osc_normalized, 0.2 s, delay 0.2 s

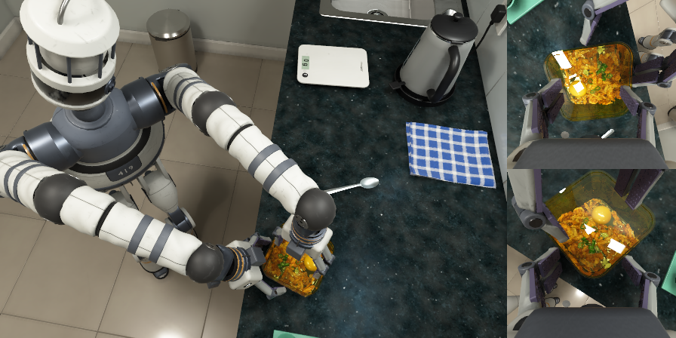R 522 156 936, 15 57 -81, 97 -26 0, 100. L 543 215 972, 0 0 -100, -95 -33 0, 95. Camera 693 -20 1766, -42 30 -86, 58 81 0

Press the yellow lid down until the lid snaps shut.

[0.000, 0.000, 0.000, 0.000, 0.000, 0.000, -0.67, 0.000, 0.000, 0.000, 0.000, 0.000, 0.000, -0.57]
